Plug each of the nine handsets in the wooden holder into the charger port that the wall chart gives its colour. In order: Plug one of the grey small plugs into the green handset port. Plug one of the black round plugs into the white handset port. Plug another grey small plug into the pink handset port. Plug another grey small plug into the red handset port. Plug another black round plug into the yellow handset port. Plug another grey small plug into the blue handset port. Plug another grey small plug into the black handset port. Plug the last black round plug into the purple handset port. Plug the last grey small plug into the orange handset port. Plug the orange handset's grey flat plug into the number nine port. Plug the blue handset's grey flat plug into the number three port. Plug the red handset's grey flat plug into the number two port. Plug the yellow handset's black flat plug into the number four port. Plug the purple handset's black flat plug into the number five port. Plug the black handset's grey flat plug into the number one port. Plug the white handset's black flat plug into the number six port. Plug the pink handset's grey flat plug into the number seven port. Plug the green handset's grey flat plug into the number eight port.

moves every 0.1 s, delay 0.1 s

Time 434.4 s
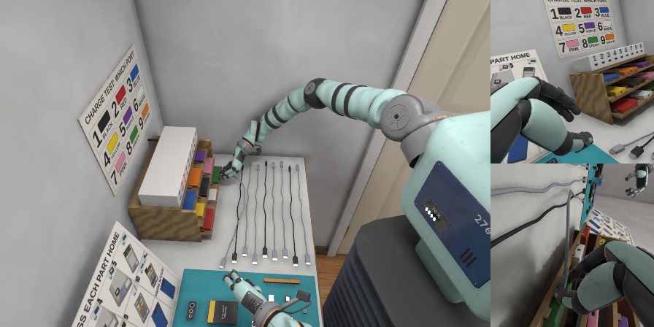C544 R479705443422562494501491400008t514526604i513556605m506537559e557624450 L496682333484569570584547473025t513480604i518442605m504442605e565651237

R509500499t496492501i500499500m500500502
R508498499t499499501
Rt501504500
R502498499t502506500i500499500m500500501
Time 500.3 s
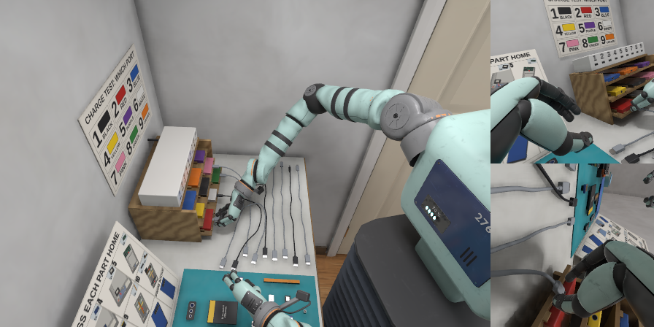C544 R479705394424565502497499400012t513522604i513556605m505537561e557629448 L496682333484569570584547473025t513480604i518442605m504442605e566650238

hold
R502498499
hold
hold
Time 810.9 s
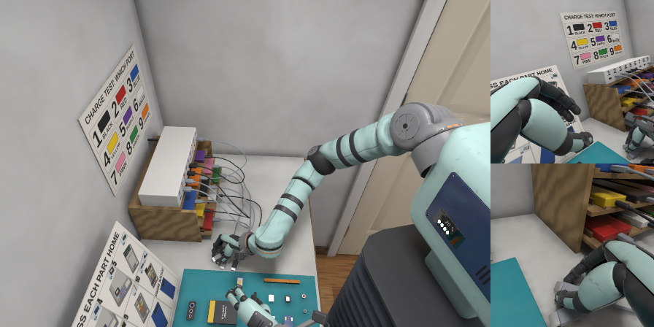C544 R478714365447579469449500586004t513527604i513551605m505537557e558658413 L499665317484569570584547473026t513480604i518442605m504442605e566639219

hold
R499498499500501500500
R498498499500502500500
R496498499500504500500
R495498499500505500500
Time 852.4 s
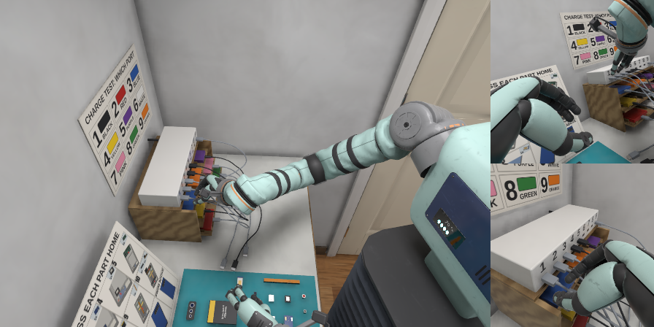C544 R469663379432573492488500599008t514525604i513555605m505536558e553659404 L499665317484569570584547473026t513480604i518442605m504442605e566639219

R518503472497482504500t499499500
R518506476497482504500m500500502
R517509480497482504500m500500502
R517512483497482504500
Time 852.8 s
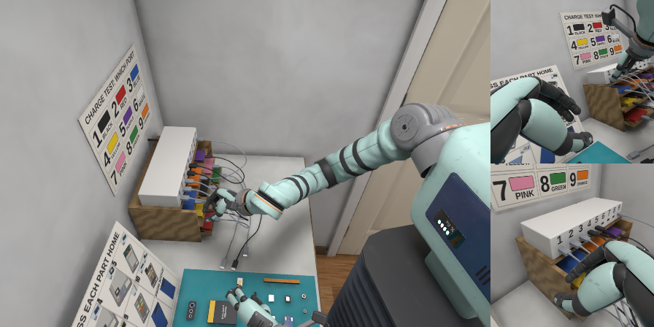C544 R476666367433569471462502592009t513524604i512555605m506536560e564665406 L499665317484569570584547473026t513480604i518442605m504442605e566639219

R517515485497482504500m500500502
R516518487496482504500
R515521490496482504500
R514523493497482505500m500501501
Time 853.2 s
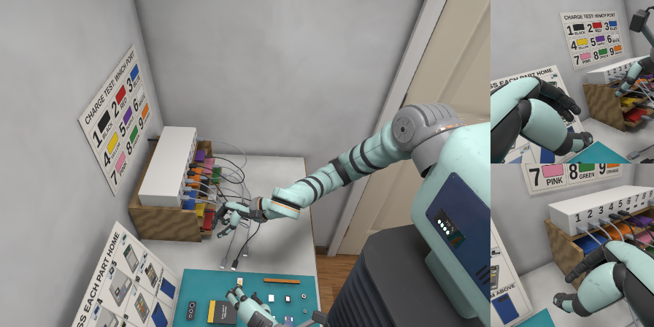C544 R483674361440563450438504579009t513524604i513555605m506536562e577667411 L499665317484569570584547473026t513480604i518442605m504442605e566639219

R513524496497482505500
R513529499497482504500
R513534501497482504500
R512539502497483504500e509487522
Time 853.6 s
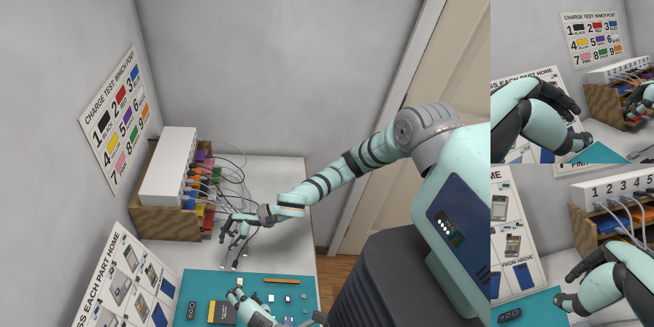C544 R489687359452557433419502559009t513524604i513555605m506536562e587665419 L499665317484569570584547473026t513480604i518442605m504442605e566639219

R510541503497484504500e498485521
R508539505498488503500e496490513
R506534507499493501500e498497504
R505527508500496500500e500501499
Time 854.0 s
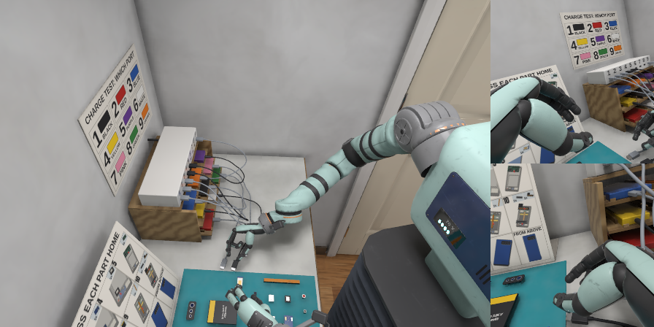C544 R492704360462553424410500544009t513524604i513555605m506537562e587661424 L499665317484569570584547473026t513480604i518442605m504442605e566639219

R504520508e501502498
R502512506e500502498
R501507504e499501498
Re499500499
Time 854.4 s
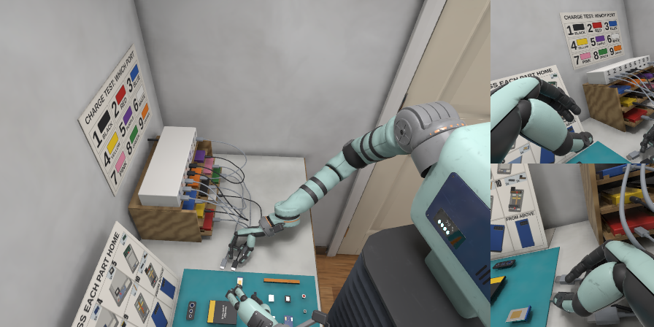C544 R493711363464553423409500543009t513524604i513555605m506537562e588662424 L499665317484569570584547473026t513480604i518442605m504442605e566639219

hold
hold
R501499499
R501501499499500500500
R500502499
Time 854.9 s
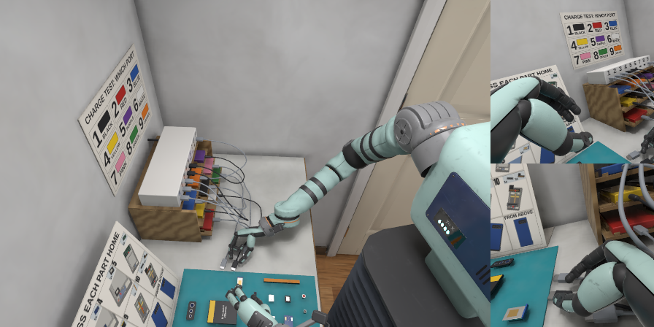C544 R493711362464553423410500543009t513524604i513555605m506537562e588663423 L499665317484569570584547473026t513480604i518442605m504442605e566639219

R500502499499499501500e497501499
R500502499
R501503500
R501502499
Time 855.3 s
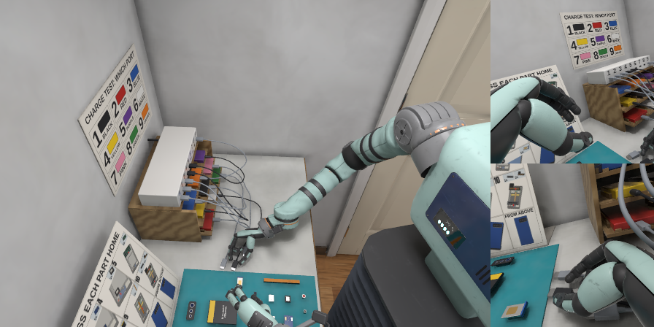C544 R493713362464551422409500542009t513524604i513555605m506537562e587663422 L499665317484569570584547473026t513480604i518442605m504442605e566639219

R501502499
R501502500
R501502500
R501502500
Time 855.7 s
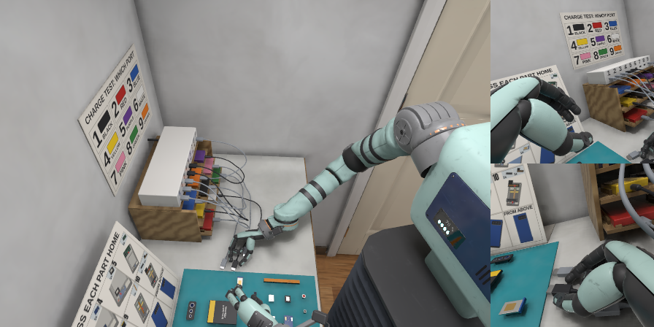C544 R493715362464551422409500542009t513524604i513555605m506537562e588664421 L499665317484569570584547473026t513480604i518442605m504442605e566639219

R501502500
R501498500
hold
hold
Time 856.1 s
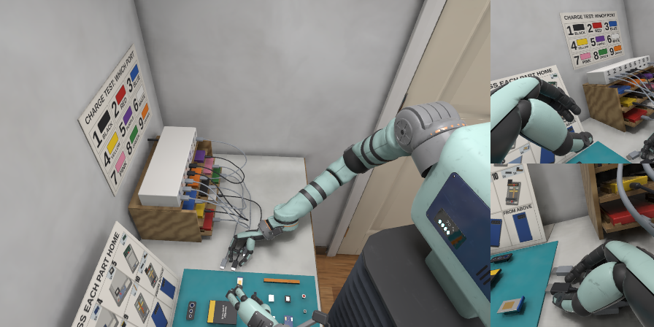C544 R493715362464551422409500542009t513524604i513555605m506537562e588664421 L499665317484569570584547473026t513480604i518442605m504442605e566639219

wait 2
Ri500501500
R501499499i500498500
Rt500504500i501495500
R501500500
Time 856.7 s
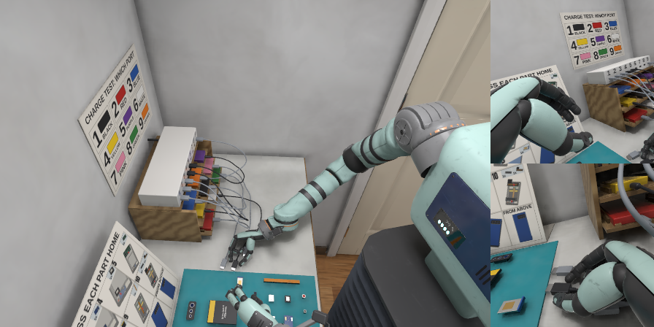C544 R493715362464551422409500542008t513524604i513553606m506537562e588664421 L499665317484569570584547473026t513480604i518442605m504442605e566639219

Ri501494500
Ri500499500
R501500499t499503499i500495498
Rt500508498i501491497m500500497
Ri501491497
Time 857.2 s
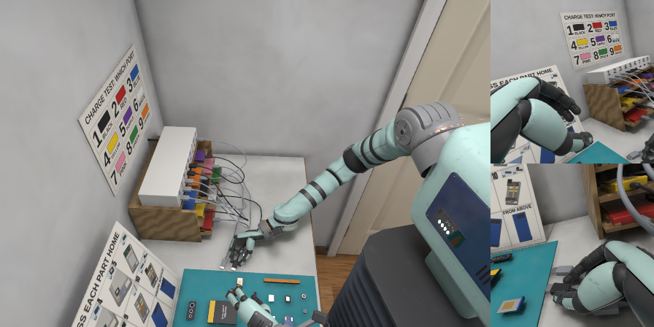C544 R493715362464551422409500542005t514526604i513551606m506537562e588664421 L499665317484569570584547473026t513480604i518442605m504442605e566639219

hold
Rt499508498m500500497
R501501500
hold
Rm500500497
hold
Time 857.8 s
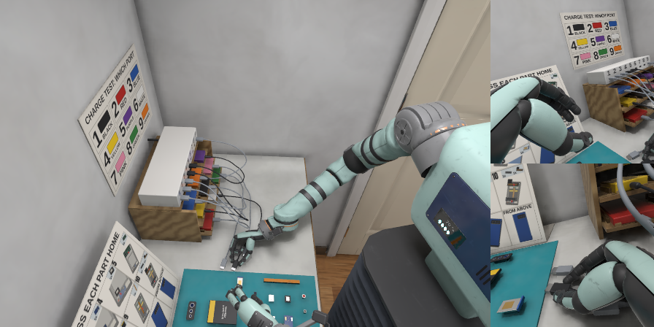C544 R493715362464551422409499542004t514526605i513550605m506537556e588665421 L499665317484569570584547473026t513480604i518442605m504442605e566639219

hold
R501499499m500500498
R501498499
R501497499
R501495500t499507498i501493498m500501498e495495506
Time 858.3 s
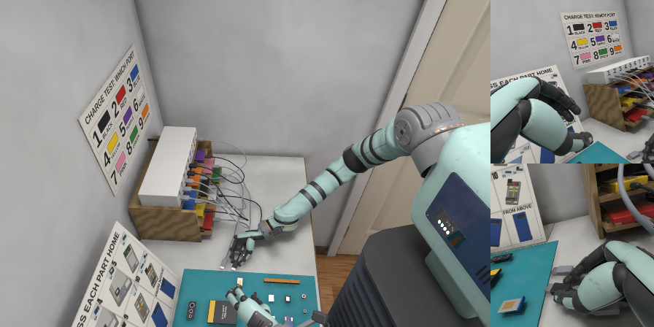C544 R493715362464551422409500542004t513526604i513550605m506537554e588664421 L499665317484569570584547473026t513480604i518442605m504442605e566639219

R501491500t500504499i501496499m500501500e494493509
R501488500m500500501e495493509
R503485499500502500500m500499503e497493509
R506483498501503500500e500493509
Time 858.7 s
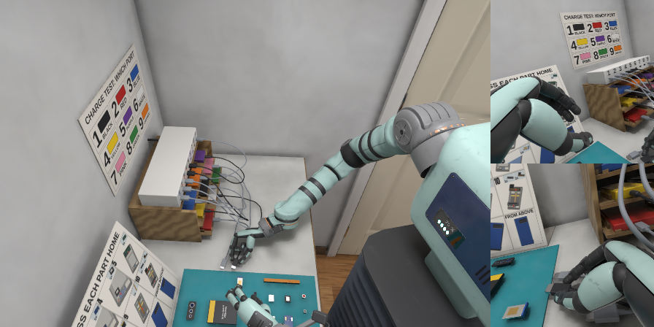C544 R493710362463551423410500543005t513526604i514550606m506537555e586661425 L499665317484569570584547473026t513480604i518442605m504442605e566639219

R512480496501505499500
R518478495501507499500
R522477496501509499500
R522476499501510500500
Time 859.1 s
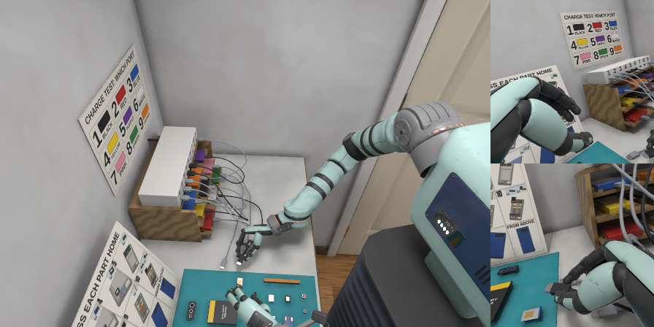C544 R500702361456554428415500552004t513526604i514550606m506537556e590658429 L499665317484569570584547473026t513480604i518442605m504442605e566639219

R522477507501512500500t501506498i500494498
R522479516501514499500t501507498e529500500
R520479523501515499500i501493498m500501499e530498501
R517479527501515500500t501508498i501492498m500501498e526496503
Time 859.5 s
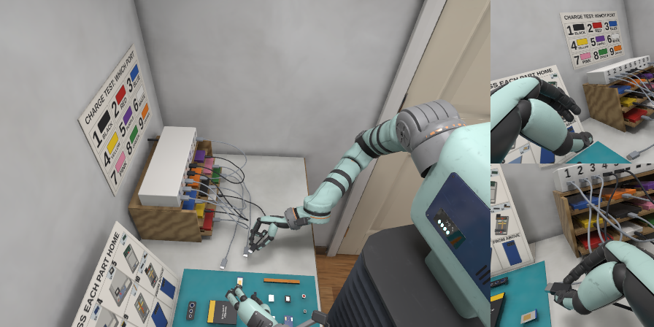C544 R509692367444556439427501568004t513527604i513550605m506537556e601657430 L499665317484569570584547473026t513480604i518442605m504442605e566639219

R512480527501515500500
R507480526501516500500m500500498
R503478527501516500500e513501496
R501477527501516499500e511503494
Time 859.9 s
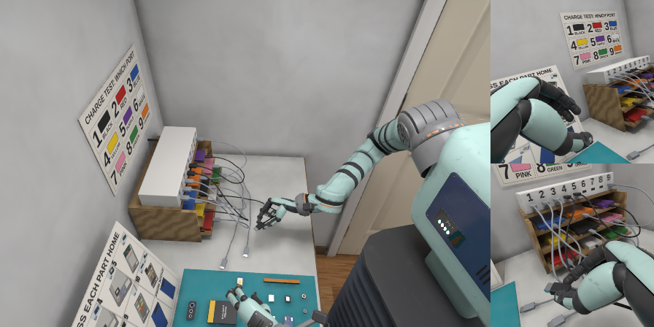C544 R512684380432557454444501583004t513527604i513550606m506537554e609656431 L499665317484569570584547473026t513480604i518442605m504442605e566639219

R500477528501516499500e507504494
R499479528501516499500
R498480528501516499500
R497481527501516500500
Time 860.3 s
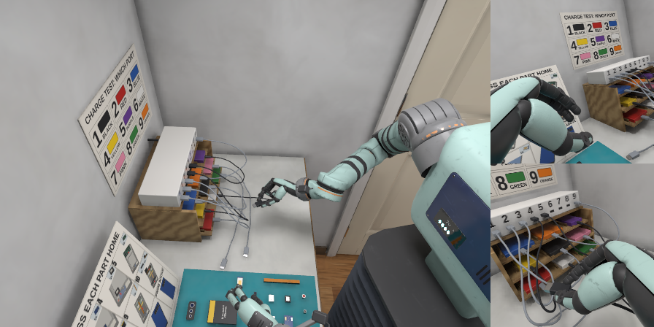C544 R512675393425559471465501594004t513527604i513550606m506537553e610657430 L499665317484569570584547473026t513480604i518442605m504442605e566639219

R495484527501514500500
R492486527501513500500
R487486528501512500500
R482486528501511500500
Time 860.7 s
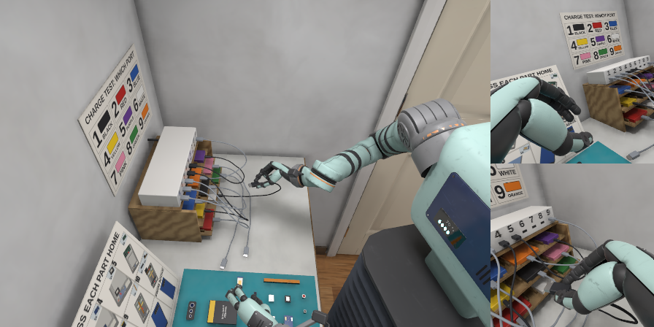C544 R508669405421559487484501599004t513527604i513550606m506537553e606657430 L499665317484569570584547473026t513480604i518442605m504442605e566639219

R478488527500511499500
R476489526500511499500
R474491522501511500500
R473494518501510500500
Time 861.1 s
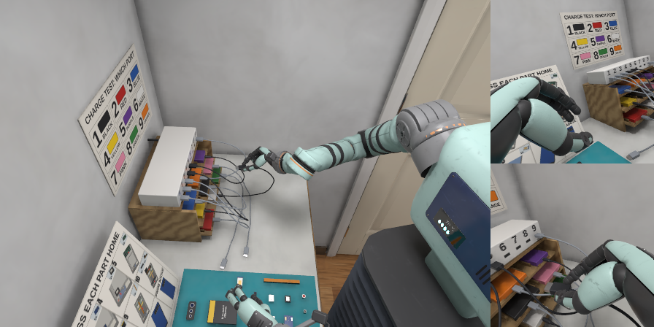C544 R497665417420560500500500600004t513527604i513550606m506537553e593658430 L499665317484569570584547473026t513480604i518442605m504442605e566639219

R474496514500507500500
R474498511500504500500
R473500509501503500500
R472502508
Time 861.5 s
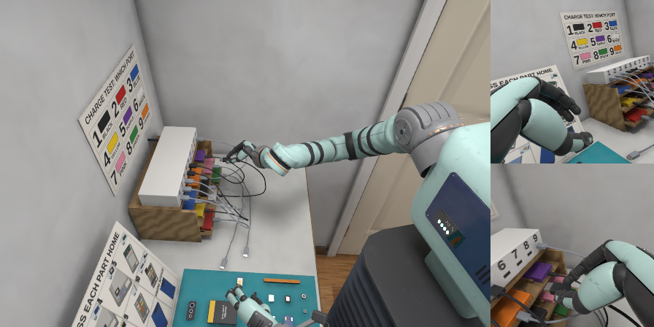C544 R485665423421561506508500600004t513527604i513550606m506537553e582658428 L499665317484569570584547473026t513480604i518442605m504442605e566639219

R473503507500501500500
R475503505
R478503503500501501500
R481503501500501501500
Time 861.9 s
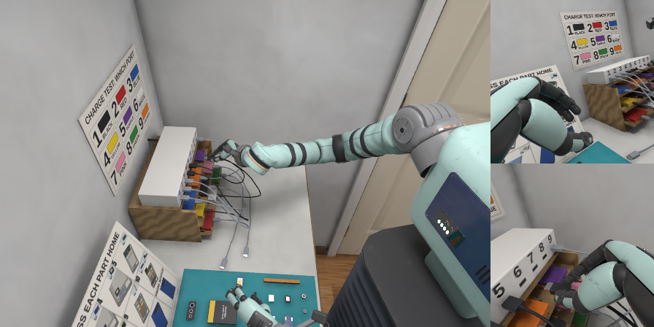C544 R473667426421561508510500600004t513527604i513550606m506537553e573658424 L499665317484569570584547473026t513480604i518442605m504442605e566639219

R485503500
R489503500
R493501500t501506498i501493497
R496500500t501504499i501496498m500500501
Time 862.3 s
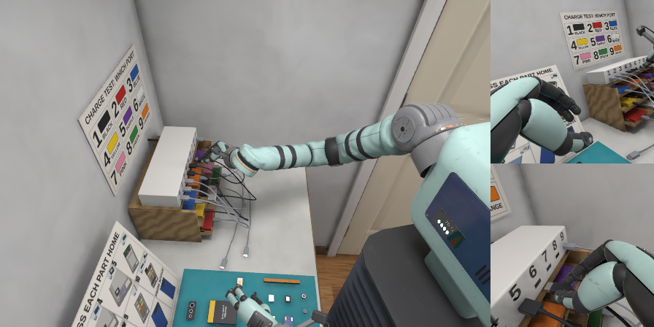C544 R467669427421561508510500599004t513527604i513550606m506537553e569658422 L499665317484569570584547473026t513480604i518442605m504442605e566639219

R499499499m500500502
Ri500497499
Rt500504499m499500502
hold
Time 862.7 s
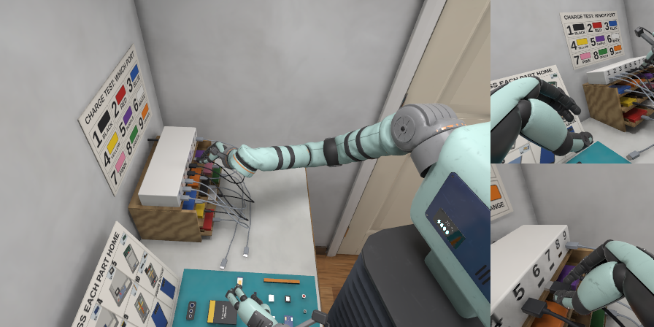C544 R466669426421561508510500600005t514526604i513550605m506537555e568658421 L499665317484569570584547473026t513480604i518442605m504442605e566639219

R501498500
R500498500501500500500
R499497500
R498497500502500499500
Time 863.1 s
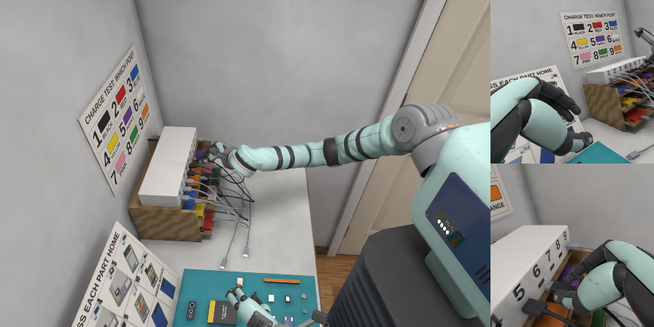C544 R466669427421561508510499600005t514526604i513550605m505537556e568658421 L499665317484569570584547473026t513480604i518442605m504442605e566639219

R498497500502499499500
R498498500502499499500
R499498501i501495499m500500501
R500497500501500500500
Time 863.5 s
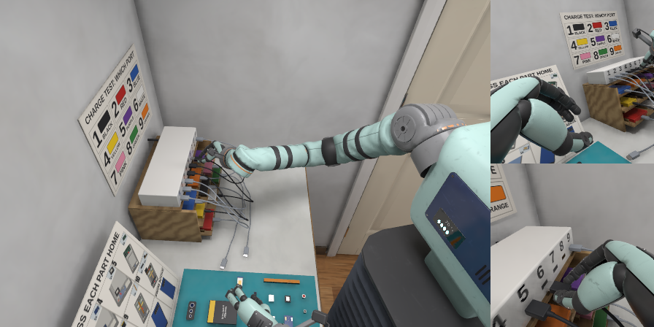C544 R465669427422562509509496600005t514526604i513550605m505537556e566657421 L499665317484569570584547473026t513480604i518442605m504442605e566639219

hold
hold
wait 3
R502498499
hold
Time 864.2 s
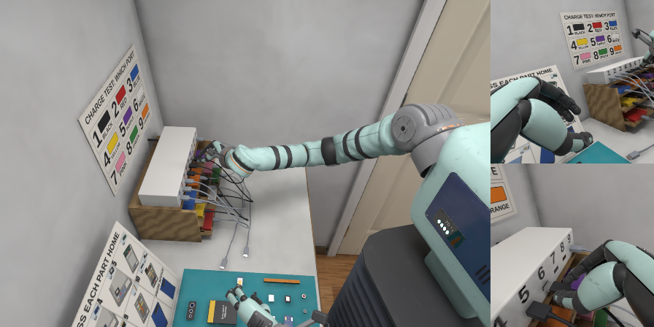C544 R465669427422562510509496600005t514526604i513550606m505537557e566657421 L499665317484569570584547473026t513480604i518442605m504442605e566639219

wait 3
R501499500
hold
R500499500
R499499499
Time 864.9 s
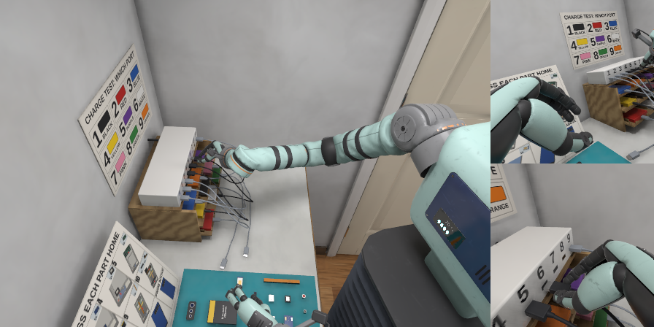C544 R465669427422562510509496600005t514526604i513550606m505537557e566657421 L499665317484569570584547473026t513480604i518442605m504442605e566639219

R499498499
hold
R499497500
hold
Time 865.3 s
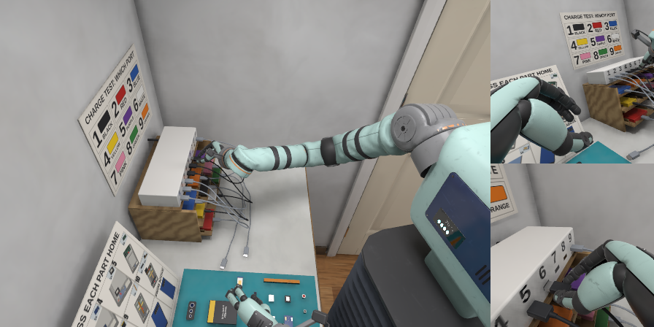C544 R464669427422562510509496600005t514526604i513550606m505537557e566657421 L499665317484569570584547473026t513480604i518442605m504442605e566639219

hold
hold
hold
R500499499t500505499i500494498
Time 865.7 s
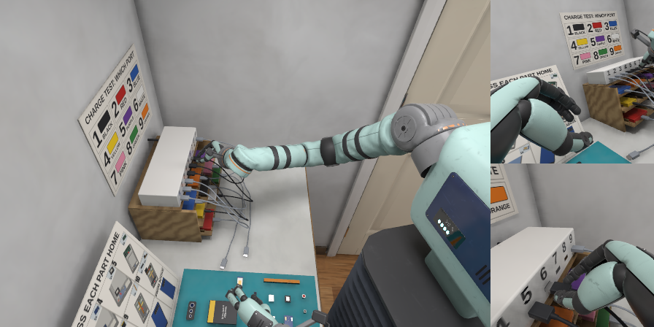C544 R464669427422562510509496600005t513526604i513550606m505537557e566657421 L499665317484569570584547473026t513480604i518442605m504442605e566639219

R499499499500501500500t500507498i501492497m500500499
R499498499t501509498i502491497m500500498
R499498499500501500500t501510497i501490497
R499498499500502500500t502512497i502489497m500500498
